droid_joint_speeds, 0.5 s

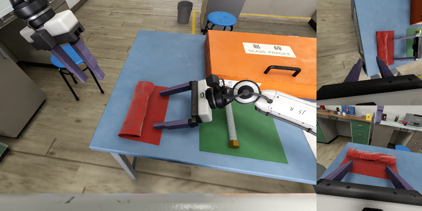R joints 49 50 -71 110 -77 35 -49, 429 -9 30, 13 86 -50, 99 -14 0, 127. L joints 96 52 -86 95 -72 87 36, 475 204 141, -4 -29 -95, -14 -94 30, 55. Torso joints 300. Base. Head 0 55. Camera 142 0 458, 57 0 -82, 0 -100 0

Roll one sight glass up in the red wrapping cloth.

[0.00, 0.00, 0.00, 0.00, 0.00, 0.00, 0.00, 0.01, -0.03, -0.19, -0.04, 0.10, -0.10, -0.09, 0.26, 0.52, 0.000, 0.000, 0.000, 0.000, 0.00, 0.00]
